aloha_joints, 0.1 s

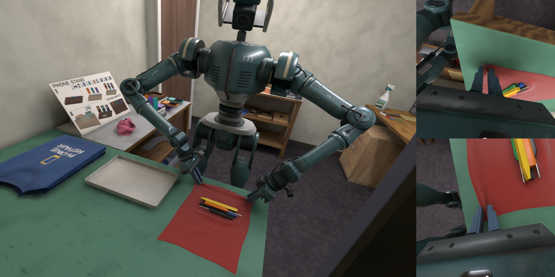R joints 62 33 -109 102 -114 34 -15, 342 -14 817, -1 52 -85, 100 0 -1, 10. L joints 56 63 -102 103 -84 35 -64, 342 215 817, -1 -51 -86, 100 0 -1, 11. Torso joints 493. Base. Camera 979 195 1417, -83 -25 -49, -35 93 11
[0.983, 1.098, -1.773, 1.799, -1.473, 0.616, -1.110, 0.10, 1.076, 0.576, -1.895, 1.779, -1.995, 0.590, -0.264, 0.09, 0.493, 0.000, 0.000, 0.000]

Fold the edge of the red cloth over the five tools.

[0.977, 1.097, -1.775, 1.796, -1.475, 0.609, -1.112, 0.10, 1.076, 0.573, -1.897, 1.774, -1.990, 0.592, -0.268, 0.09, 0.492, 0.000, 0.000, 0.000]
